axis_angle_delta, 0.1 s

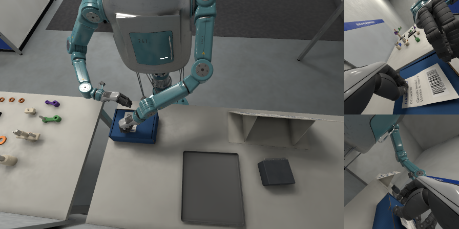R 329 -159 940, 20 62 -76, 23 72 65, 16, tips 15 31 124, 22 62 125, 4 63 125. L 464 -152 916, 5 -16 -99, -31 94 -17, 0, tips 15 -45 122, 22 -52 126, 4 -49 124. Base. Camera 821 112 1791, -44 -3 -90, 2 100 -5

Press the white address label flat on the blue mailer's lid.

right position: 3.6 0.1 0.4; rotation: 0.14 0.09 -0.99 6.6; gripper: 1.0; thumb: 0.0 0.3 0.0; index: 0.0 -0.3 0.0; middle: 0.0 -0.5 0.0
left position: 0.1 0.3 -0.9; rotation: 0.97 0.19 0.14 0.7; thumb: 0.1 -0.7 -0.3; index: -0.2 1.0 -0.3; middle: 0.0 0.3 -0.1
base: 0.0 0.0 0.0
